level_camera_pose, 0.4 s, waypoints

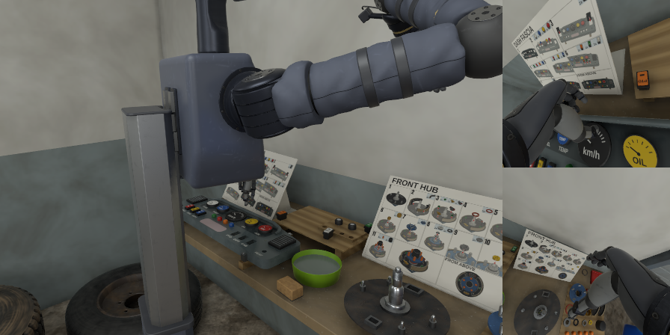R 386 53 860, 0 100 0, 91 0 41, 96, tips 15 -12 123, 21 106 124, 4 106 125, -13 107 122, -28 104 102. L -22 516 1371, -1 100 1, -36 0 -93, 33, tips 15 -14 124, 15 -80 126, 6 -44 74, -10 -40 66, -21 -39 59. Base. Camera 1492, -1 27 96, 100 3 0
R597513465500600500591500541096t500500500i500500500m500500500r500500500l500500500 L495629593499600501464500407033t500500500i500500500m500500500r500500500l500500500 B500500500

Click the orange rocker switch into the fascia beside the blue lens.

L521630588500600500426500433032
